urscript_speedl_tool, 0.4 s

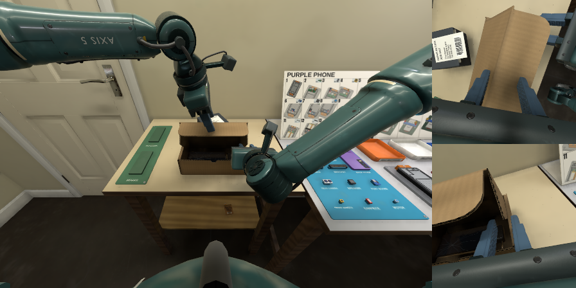R 96 292 355, 1 40 92, 100 2 -2, 24. L -17 200 365, 26 93 27, 6 26 -96, 46. Base. Head 0 38. Camera 401, 0 62 79, 100 0 0

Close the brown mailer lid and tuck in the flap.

speedl(in_tool([0.022, 0.083, -0.079, 0.16, -0.85, 0.16]), a=5) # right
rq_move(199) # right
speedl(in_tool([0.000, 0.000, 0.000, 0.00, 0.00, 0.00]), a=5) # left
rq_move(148) # left
set_base([0.000, 0.000, 0.000])
set_head([0.00, 0.00])
